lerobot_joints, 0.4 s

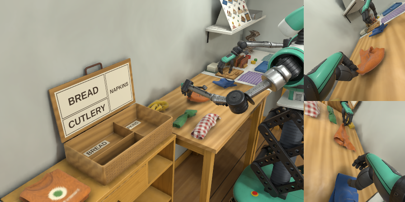R joints 61 62 -61 104 84 -55 -15, 513 -193 924, 2 2 -100, 64 77 2, 45, tips 15 17 124, 21 77 126, 4 77 125, -12 78 122, -28 79 109. L joints 46 44 -41 74 106 -53 -65, 589 188 871, 18 -34 -93, -43 82 -38, 0, tips 13 -41 125, 21 -51 126, 5 -50 125, -13 -47 121, -28 -49 109. Torso joints 271. Base. Camera -218 1688 1712, 53 -71 -46, -80 -59 0
{"right_j1.pos": 61.4, "right_j2.pos": 61.9, "right_j3.pos": -60.9, "right_j4.pos": 104.4, "right_j5.pos": 83.8, "right_j6.pos": -54.7, "right_j7.pos": -15.0, "right_grip.pos": 47, "right_thumb_x.pos": 14.9, "right_thumb_y.pos": 17.0, "right_thumb_z.pos": 124.3, "right_index_x.pos": 21.2, "right_index_y.pos": 76.5, "right_index_z.pos": 125.5, "right_middle_x.pos": 4.1, "right_middle_y.pos": 76.7, "right_middle_z.pos": 125.3, "right_ring_x.pos": -12.5, "right_ring_y.pos": 77.6, "right_ring_z.pos": 121.6, "right_little_x.pos": -27.9, "right_little_y.pos": 78.7, "right_little_z.pos": 109.3, "left_j1.pos": 45.8, "left_j2.pos": 43.6, "left_j3.pos": -40.9, "left_j4.pos": 73.8, "left_j5.pos": 106.5, "left_j6.pos": -53.5, "left_j7.pos": -65.1, "left_grip.pos": 0, "left_thumb_x.pos": 13.2, "left_thumb_y.pos": -40.6, "left_thumb_z.pos": 124.9, "left_index_x.pos": 20.6, "left_index_y.pos": -50.7, "left_index_z.pos": 125.7, "left_middle_x.pos": 4.7, "left_middle_y.pos": -49.7, "left_middle_z.pos": 125.0, "left_ring_x.pos": -13.0, "left_ring_y.pos": -47.1, "left_ring_z.pos": 121.2, "left_little_x.pos": -27.6, "left_little_y.pos": -48.8, "left_little_z.pos": 108.8, "t1.pos": 271.0, "forward.pos": 0.0, "left.pos": 0.0, "turn_left.pos": 0.0}

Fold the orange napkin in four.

{"right_j1.pos": 61.4, "right_j2.pos": 61.8, "right_j3.pos": -60.9, "right_j4.pos": 104.4, "right_j5.pos": 83.6, "right_j6.pos": -54.8, "right_j7.pos": -14.8, "right_grip.pos": 47, "right_thumb_x.pos": 15.0, "right_thumb_y.pos": 17.3, "right_thumb_z.pos": 124.2, "right_index_x.pos": 21.1, "right_index_y.pos": 76.4, "right_index_z.pos": 125.5, "right_middle_x.pos": 4.1, "right_middle_y.pos": 76.8, "right_middle_z.pos": 125.3, "right_ring_x.pos": -12.5, "right_ring_y.pos": 77.7, "right_ring_z.pos": 121.6, "right_little_x.pos": -27.7, "right_little_y.pos": 78.8, "right_little_z.pos": 109.2, "left_j1.pos": 45.8, "left_j2.pos": 43.5, "left_j3.pos": -40.8, "left_j4.pos": 73.2, "left_j5.pos": 106.7, "left_j6.pos": -53.7, "left_j7.pos": -65.7, "left_grip.pos": 0, "left_thumb_x.pos": 16.4, "left_thumb_y.pos": -61.3, "left_thumb_z.pos": 116.6, "left_index_x.pos": 19.6, "left_index_y.pos": -38.3, "left_index_z.pos": 120.9, "left_middle_x.pos": 4.9, "left_middle_y.pos": -44.9, "left_middle_z.pos": 122.6, "left_ring_x.pos": -13.0, "left_ring_y.pos": -47.0, "left_ring_z.pos": 121.2, "left_little_x.pos": -27.6, "left_little_y.pos": -48.8, "left_little_z.pos": 108.8, "t1.pos": 271.1, "forward.pos": 0.0, "left.pos": 0.1, "turn_left.pos": 0.0}
